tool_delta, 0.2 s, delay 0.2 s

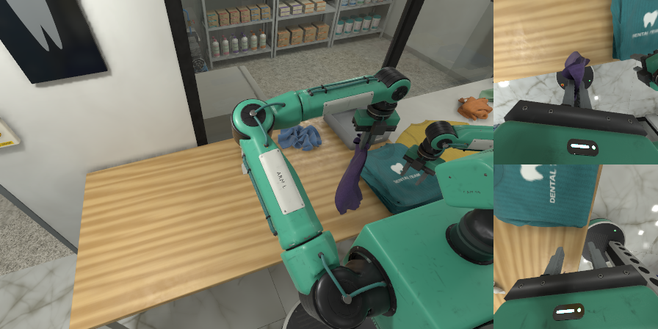R 602 769 616, 0 100 -1, 62 0 -79, 48. L 359 571 591, 1 100 -1, 100 -1 -4, 7. Base. Camera 990, -2 74 67, 100 2 0

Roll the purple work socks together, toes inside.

L500500500500500500501 B500500500
